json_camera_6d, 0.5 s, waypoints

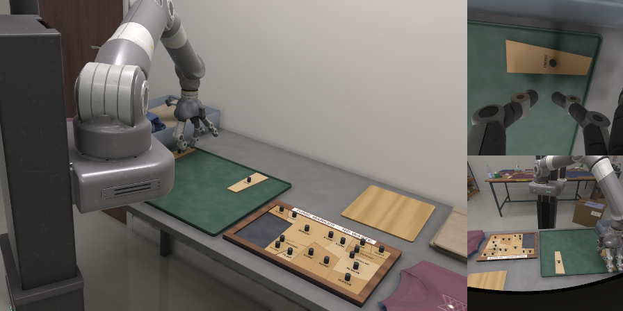R -164 -42 1681, -7 91 41, 57 -30 76, 21, tips 0 -24 176, 30 122 160, 0 21 178, -30 124 157. Base. Camera 713, 8 -91 -40
{"arm": {"position": [-0.164, -0.042, 1.681], "rotation": [-0.819, -0.285, 0.498, 0.570, -0.304, 0.763], "gripper": 0.021, "thumb": [0.000, -0.024, 0.176], "index": [0.030, 0.122, 0.160], "middle": [0.000, 0.021, 0.178], "ring": [-0.030, 0.124, 0.157]}, "base": [0.000, 0.000, 0.000]}

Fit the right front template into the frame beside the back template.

{"arm": {"position": [-0.200, -0.050, 1.721], "rotation": [-0.739, -0.319, 0.593, 0.671, -0.270, 0.691], "gripper": 0.021, "thumb": [0.000, -0.024, 0.176], "index": [0.030, 0.126, 0.156], "middle": [0.000, 0.021, 0.178], "ring": [-0.030, 0.123, 0.158]}, "base": [0.000, 0.000, 0.000]}
